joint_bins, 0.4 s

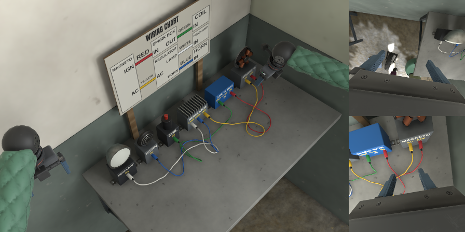R joints 29 52 -32 89 52 -73 13, 830 -526 150, 33 2 -94, 9 -100 1, 60. L joints 63 55 -60 94 75 -98 34, 822 420 352, 0 0 -100, 0 -100 0, 110. Torso joints 915. Base. Camera 165 377 1288, 52 -33 -79, -60 -80 -6

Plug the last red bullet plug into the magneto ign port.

128 128 128 129 128 128 129 138 128 128 128 128 128 128 128 255 128 128 128 128
